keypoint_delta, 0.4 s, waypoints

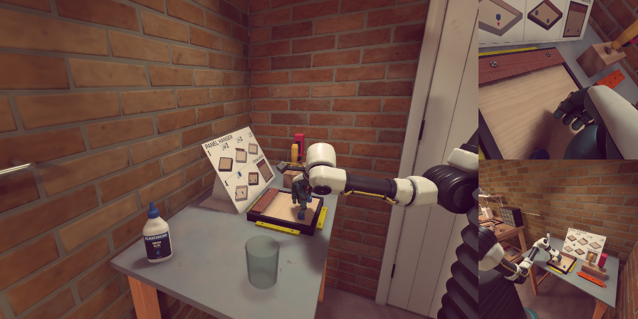R 189 387 693, -2 100 0, -5 0 100, 58, tips 16 10 125, 21 83 125, 3 83 125, -13 82 122, -27 84 109. Base. Camera 448, -1 30 95, 100 4 0

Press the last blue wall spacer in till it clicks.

R512423522501500498501498507t498499499i500502500m500502500r500503500l499503500 B500500500
